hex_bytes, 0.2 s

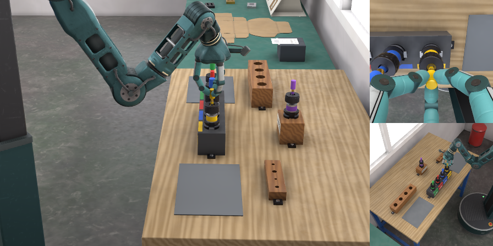R 73 663 1634, 0 100 -1, -55 -1 -84, 7, tips 0 -12 151, 10 6 151, -10 6 151. Base. Camera 849, 0 42 91, 100 1 0

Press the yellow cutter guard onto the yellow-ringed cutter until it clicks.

8007FF83E800800800C31800800800800800800800800800800800800
